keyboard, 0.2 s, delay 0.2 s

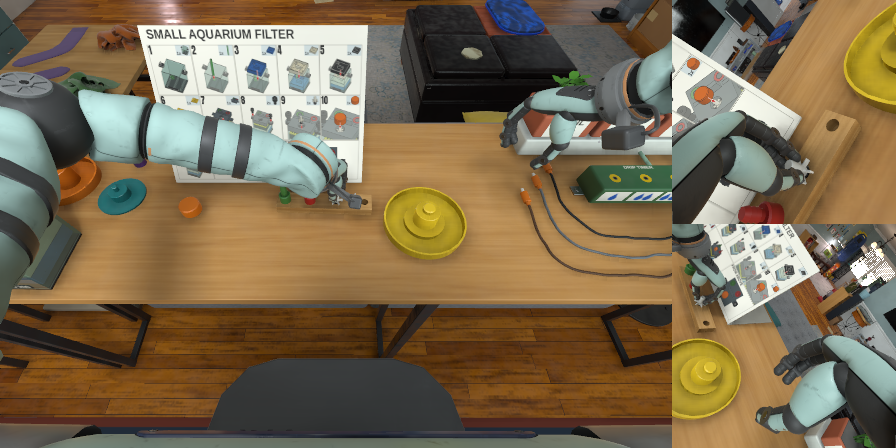R 266 313 325, 0 100 0, -45 0 89, 37, tips 13 15 104, 20 64 105, 5 64 105. L -1 500 392, 0 100 0, -31 0 -95, 4, tips 13 -30 105, 21 -47 106, 5 -46 106. Base. Head 0 54. Camera 543, 0 84 54, 100 0 0

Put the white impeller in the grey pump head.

R> x1 L> r17 x4
